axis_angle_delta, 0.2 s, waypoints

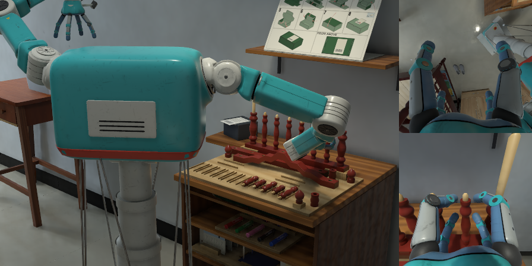R 391 -623 165, 82 -57 1, -40 -58 -71, 42, tips 0 -27 123, 28 0 123, 0 28 123, -28 0 123. L 439 312 505, 0 0 -100, 0 -100 0, 126, tips 0 73 123, 73 0 123, 0 -73 123, -73 0 123. Base. Camera -1501 -368 746, 95 11 -30, 11 -99 -1

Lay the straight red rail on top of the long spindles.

right position: -1.7 1.2 0.4; rotation: 0.84 0.55 0.00 0.5; gripper: 5.9; thumb: 0.0 -0.9 0.0; index: 0.9 0.0 0.0; middle: 0.0 0.9 0.0; ring: -0.9 0.0 0.0
left position: 0.0 0.0 0.0
base: 0.0 0.0 0.0
